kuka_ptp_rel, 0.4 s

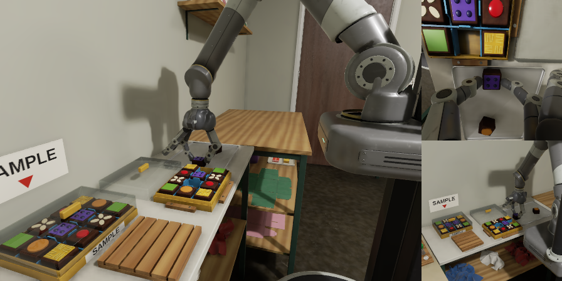R joints 23 34 15 116 -25 35 -7, 540 -87 44, 3 0 -100, 100 0 3, 38, tips 0 -31 176, 30 119 162, 0 29 178, -30 121 161. Torso joints 706. Camera 241 657 336, 31 -91 -28, -95 -32 0

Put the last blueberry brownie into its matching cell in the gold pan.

PTP_REL {A1 0.28, A2 -0.82, A3 0.32, A4 0.03, A5 0.14, A6 0.88, A7 -0.56}
GRIP(21.6)
SET_index({index_x 0.0, index_y -6.8, index_z 5.2})
SET_ring({ring_x 0.0, ring_y -8.8, ring_z 5.9})
